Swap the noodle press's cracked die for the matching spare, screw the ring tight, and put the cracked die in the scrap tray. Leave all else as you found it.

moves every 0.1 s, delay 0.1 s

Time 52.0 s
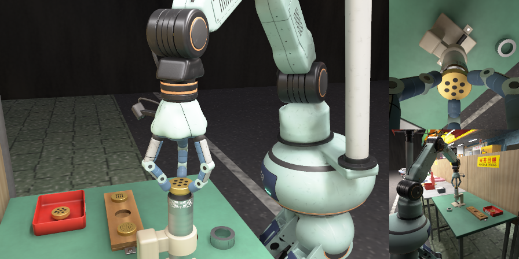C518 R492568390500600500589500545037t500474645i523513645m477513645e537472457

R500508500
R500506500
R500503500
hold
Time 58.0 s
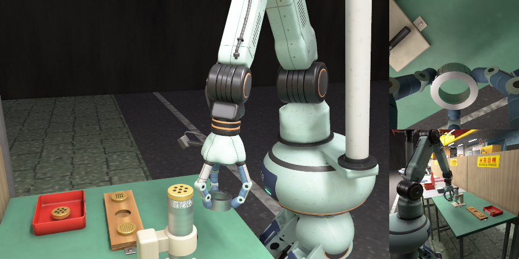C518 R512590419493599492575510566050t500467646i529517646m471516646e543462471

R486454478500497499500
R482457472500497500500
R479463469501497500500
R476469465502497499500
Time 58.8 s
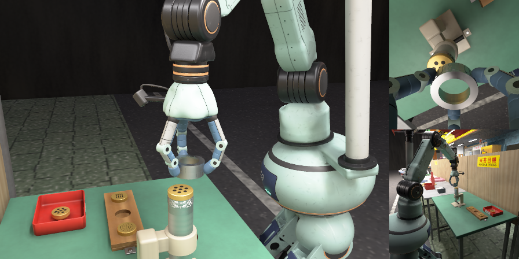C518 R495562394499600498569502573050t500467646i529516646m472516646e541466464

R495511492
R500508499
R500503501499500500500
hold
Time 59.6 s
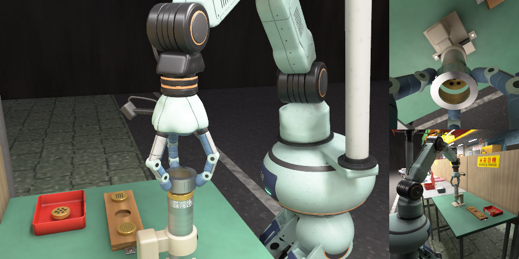C518 R493566390500600500568500573050t500467646i529516646m472516646e537472458

R500510500
R500509500
R500508500
R500506500
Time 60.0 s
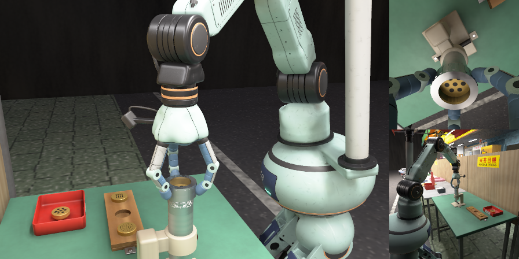C518 R492570390500600500568500573050t500467646i529516646m472516646e536473457

R500505500
hold
hold
R500501500500515500500t500519493i473487488m526487488
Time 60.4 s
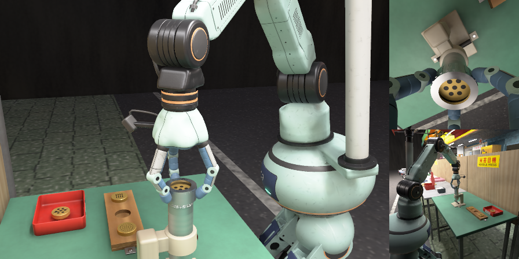C518 R493572390500600500568500573050t500467646i529517646m472517646e536473456

R500501500500532500500
R500501500501544500500
R500501500501552500500
R500501500500554500500
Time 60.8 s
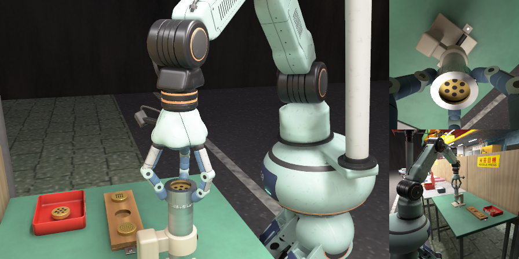C518 R492572390500600500595500531050t500467646i529517646m472517646e536473456

R500501500500556501500
R500501500501556500500
R500501500501556500500
R500501500501555500500
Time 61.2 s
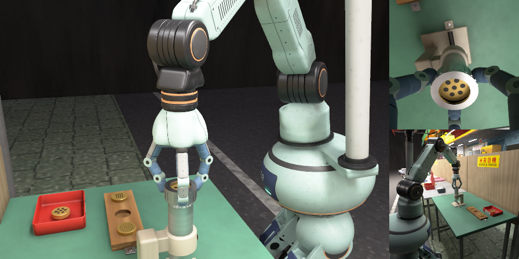C518 R492572390500600500588500452050t500467646i529517646m472517646e536473456

R500501500501555500500
R500501500501556500500
R500501500500556501500
R500501500500555501500
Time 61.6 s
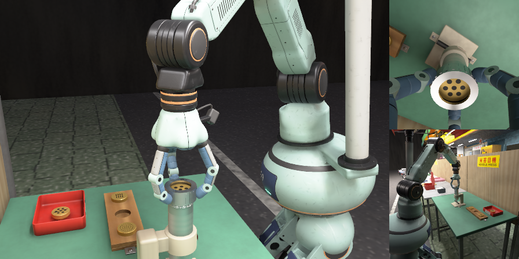C518 R492572390500600500524500403050t500467646i529516646m472517646e536473456

R500501500501556500500
R500501500501555500500
R500501500501556500500i472488488m525486488
R500501500500555500500
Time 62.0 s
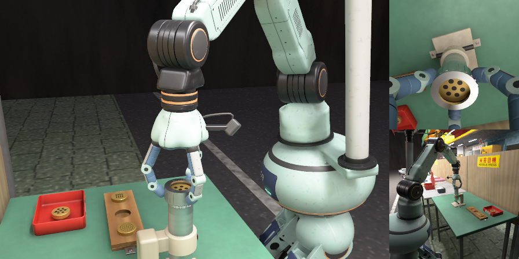C518 R492572390500600500444500417050t500467646i529516646m472517646e536473456

R500501500500554500500
R500501500501554500500
R500501500501554500500
R500501500501555500500
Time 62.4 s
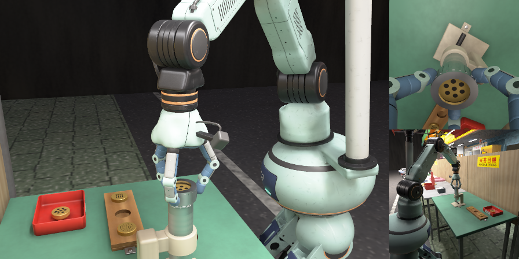C518 R493572390500600500401500483050t500467646i529517646m471517646e536473456

R500501500501555500500
R500501500500555500500
R500501500500554501500
R500501500501555500500
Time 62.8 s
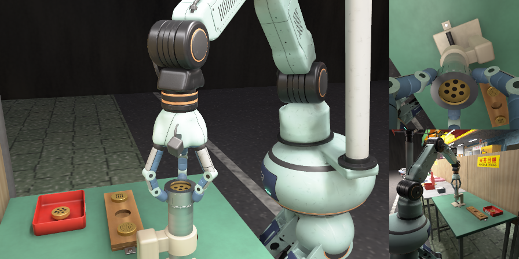C518 R493572390500600499421500561050t500467646i529517646m471517646e536473456

R500501499501555500500
R500501500501556500500
R500501500500553500500
R500501500500548500500m527487488
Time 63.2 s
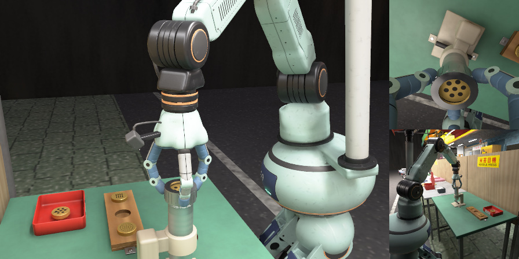C518 R493572390500600500490500599050t500467646i528517646m471517646e536473456

R500501500500540500500
R500501500500523500500
hold
R500501500500501500500
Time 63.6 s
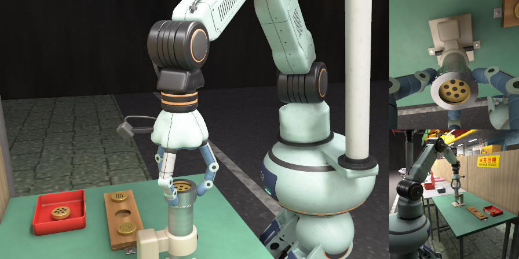C518 R492572390500600500536500593050t500468646i529517646m471517646e536473456

hold
hold
R500500500500498500500t500515495i479490492m521490492
Rt500505499i493497498m507496498
R500499500t500499500i501500500m499501500
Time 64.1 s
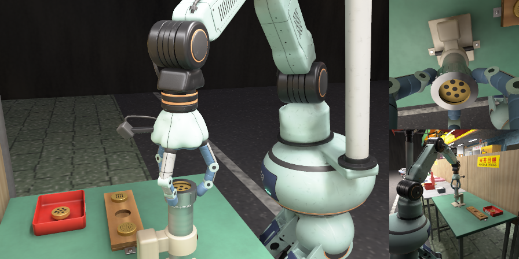C518 R492572390500600500536500593050t500467646i529517646m471517646e536473456

R500498500500498500500t500497500i503501500m498502500
R500499500500486500500t500496500i504502500m497502500
R500499500500470500500
R500500500500457499500t500498500m498501500
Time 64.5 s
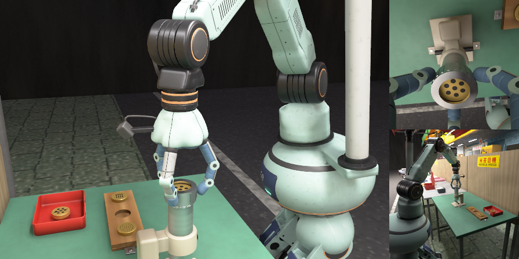C518 R492572390500600500527500596057t500464646i531519646m469518646e536473456

R500500500500448499500t500498500m498501500
R500500500499445500500t500498500i501500500
R500500500499445500500
R500500500500445499500
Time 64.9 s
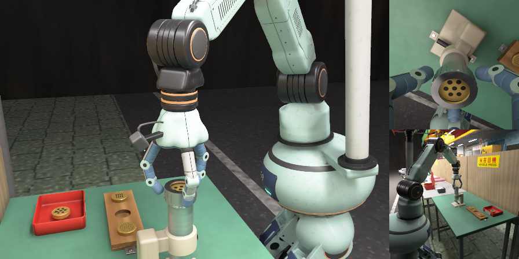C518 R492572390500600500457500590061t500462646i533520646m466520646e536473456

R500500500500445499500
R500500500499446500500
R500500500499446500500
R500500500500445499500
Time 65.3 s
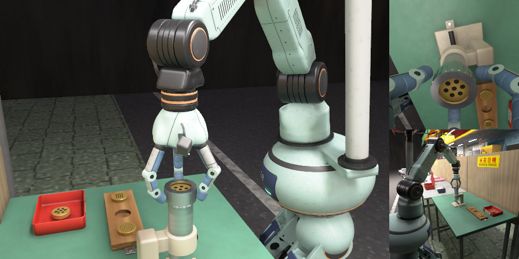C518 R492572390500600500405500530062t500461646i534520646m466520646e536473456

R500500500500445499500
R500500500499446500500
R500500500499445500500
R500500500500446500500
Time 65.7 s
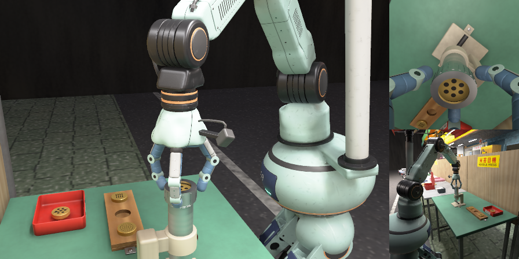C518 R492572390500600500413500450062t500461646i534520646m466520646e536473456

R500500500500445499500
R500500500500445499500
R500500500500444500500
R500500500499445500500
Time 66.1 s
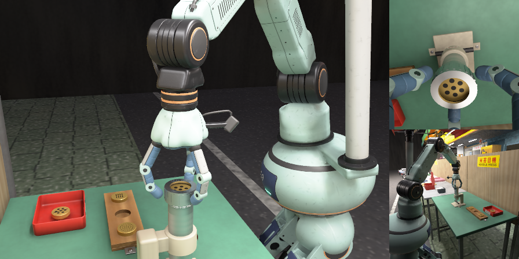C518 R492572390500600500477500403062t500461646i534520646m466520646e536473456

R500500500499444499500
R500500500500446500500
R500501500500445500500
R500500500500445500500
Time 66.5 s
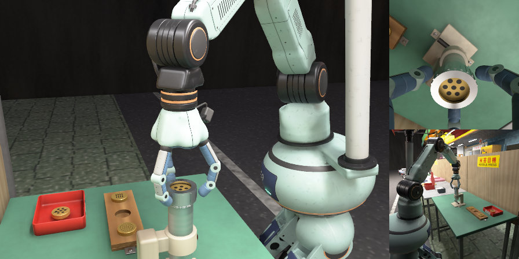C518 R492572390500600500555500417062t500461646i534520646m466520646e536473456

R500500500500445500500
R500500500499445499500
R500500500499444499500
R500500500500445500500
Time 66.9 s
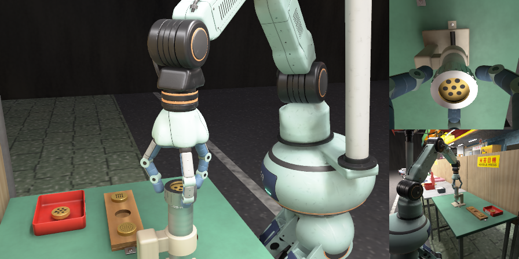C518 R493572390500600500599500484062t500461646i534520646m466520646e536473456

R500500500500447500500
R500500500499453500500
R500500500499461500500
R500500500500477500500
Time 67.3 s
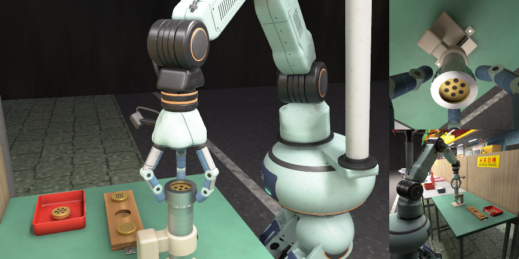C518 R492572390500600500582500558062t500461646i534520646m466520646e536473456

hold
hold
hold
R500500500500499500500t500509500i492495500m504498500
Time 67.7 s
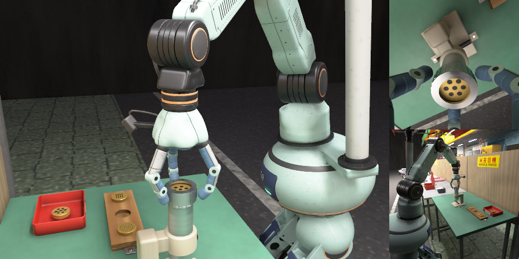C518 R492572390500600500568500573062t500461646i534520646m466520646e536473456

hold
Rt500504500i496498500m504498500
R500500500500504500500t500498500i501501500m504498500
R501501500500517500500t500505499i494496499m505497499
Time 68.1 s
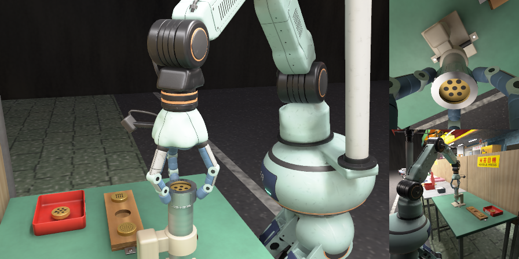C518 R492572390500600500568500573054t500466647i530518647m469518646e536473456

R500501500500531500500t500515496i482490494m516490495
R500500500500543500500t500524492i471484487m526484488
R500500500500551500500t500525491i469483485m528483486
R500500500501554500500t500522491i472484486m526484487
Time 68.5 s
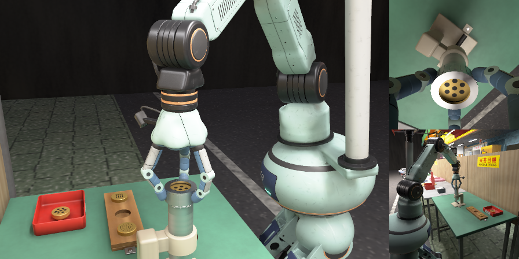C518 R492572390500600500595500530050t500468646i529517646m471517646e536473456

R500500500501554500500t500520492i474485488m524486489
R501500500501555501500t500519493i475486489m522487490
R501500500500556501500t500518494i476487490m521488491
R500500500500555500500
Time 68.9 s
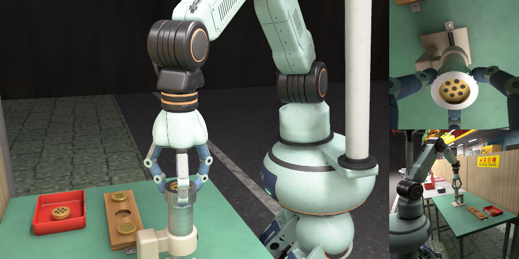C518 R492572390500600500587500452050t500468646i529516646m471517646e536473456

R500500500500555500500i477488490
R500500500501555500500t500517494m520488492
R500500500501554500500i478488491
R500500499501555500500m520489492
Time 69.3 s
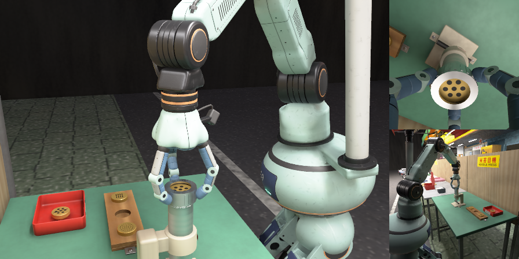C518 R492572390500600500524500403050t500468646i529517646m471517646e536473456

R500500500500556501500
R500500500500555501500
R500500500501555500500
R500500500501556500500
